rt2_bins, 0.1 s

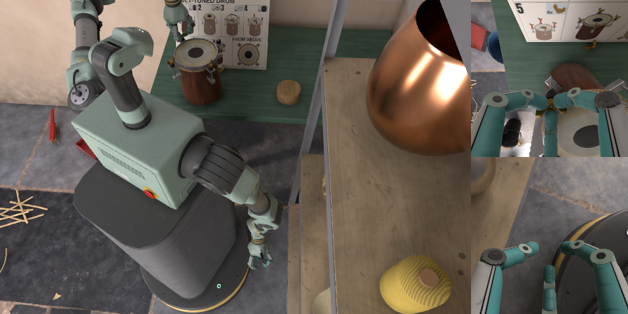R 88 -314 333, -34 -25 -91, -28 95 -15, 36, tips 0 -26 146, 22 13 147, -22 13 147. L 551 330 987, 0 -1 -100, 83 -56 0, 11, tips 0 15 131, 9 -6 131, -14 -6 130. Base. Camera -249 -478 1839, 43 31 -85, 53 -85 -4

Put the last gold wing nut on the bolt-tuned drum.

0 128 128 128 128 128 128 191 128 128 128 128 128 128 128 128 128 128 128 128 128 128 96 255 128 128 128 128 128 128 128 128 128 128 128 128
